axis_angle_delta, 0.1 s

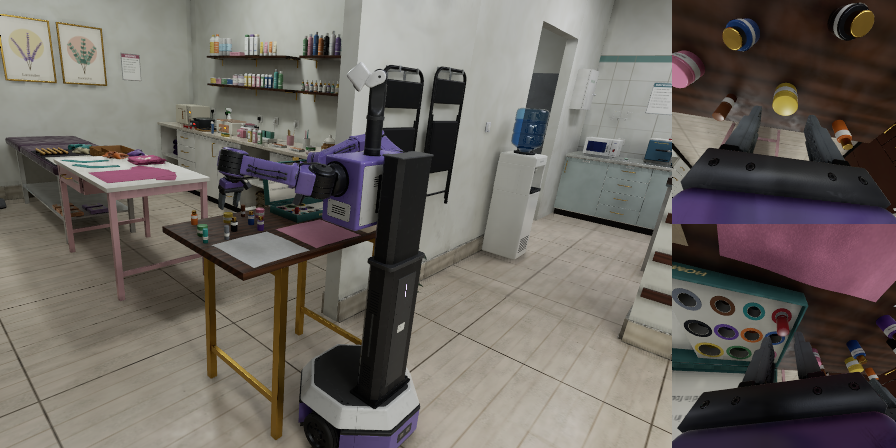R 458 -15 90, 34 16 -93, -42 91 0, 30. L 601 259 80, 26 0 -97, 0 100 0, 61. Base. Camera -880 1212 579, 63 -71 -31, -73 -68 7

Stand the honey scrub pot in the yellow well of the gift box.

right position: -0.7 -2.1 2.7; rotation: -0.36 0.74 -0.57 1.7; gripper: 3.3
left position: 0.0 0.0 0.0
base: 0.0 0.0 0.0
